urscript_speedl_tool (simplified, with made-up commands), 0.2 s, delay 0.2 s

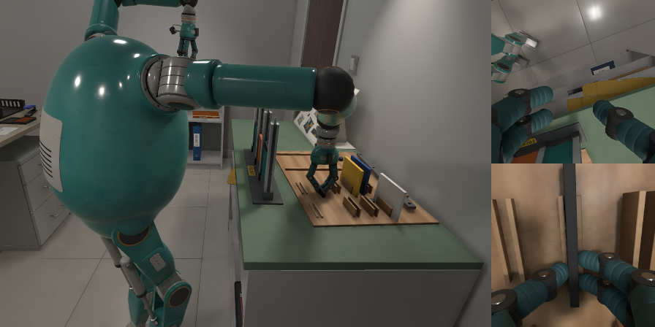R 280 451 878, 6 100 1, 99 -6 13, 6, tips 0 -12 146, 12 12 147, -12 11 147. L -229 124 1303, -1 100 1, 33 0 94, 35, tips 0 27 145, 12 -26 147, -12 -26 147. Base. Camera 482, 3 40 92, 100 -6 0

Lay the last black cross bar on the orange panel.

right: speedl(in_tool([0.001, 0.003, -0.072, 0.00, 0.00, 0.00]), a=5)
right: rq_move(255)
right: set_thumb([0.000, 0.020, -0.018])
right: set_index([0.000, -0.016, -0.011])
right: set_middle([0.000, -0.018, -0.014])
left: speedl(in_tool([0.000, 0.000, 0.000, 0.00, 0.00, 0.00]), a=5)
left: rq_move(183)
left: set_thumb([0.000, 0.000, 0.000])
left: set_index([0.000, 0.000, 0.000])
left: set_middle([0.000, 0.000, 0.000])
set_base([0.000, 0.000, 0.00])
